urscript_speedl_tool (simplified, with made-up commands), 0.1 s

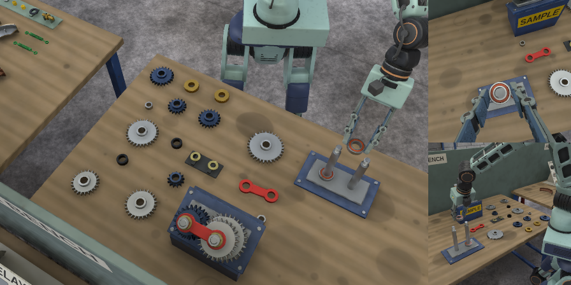R 356 895 558, -24 89 -40, -86 0 51, 43. Base. Camera 1131, 0 85 52, 100 0 0

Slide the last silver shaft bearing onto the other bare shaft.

speedl(in_tool([-0.037, -0.120, 0.048, 0.00, 0.00, 0.00]), a=5)
rq_move(195)
set_base([0.000, 0.000, 0.00])
